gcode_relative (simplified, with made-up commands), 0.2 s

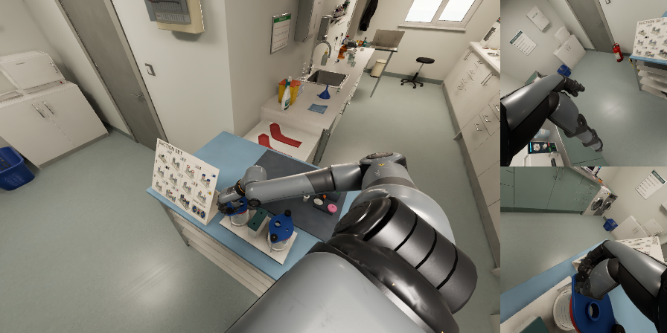R 483 -230 167, -1 0 -100, 71 71 -1, 20, tips 16 28 123, 25 64 125, 6 64 124, -13 40 65. L 371 482 601, 0 0 -100, -100 0 0, 96, tips 17 13 122, 29 -106 123, 6 -107 125, -18 -107 121. Base. Head -38 45. Camera 114 -50 824, 56 -44 -71, -62 -79 0

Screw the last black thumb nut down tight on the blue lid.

T1 G91 G1 X0.1 Y1.2 Z0.1 A-0.3 B-0.1 C-19.3 S4.6
T1 M100 (ring) -0.1 0.1 -2.4
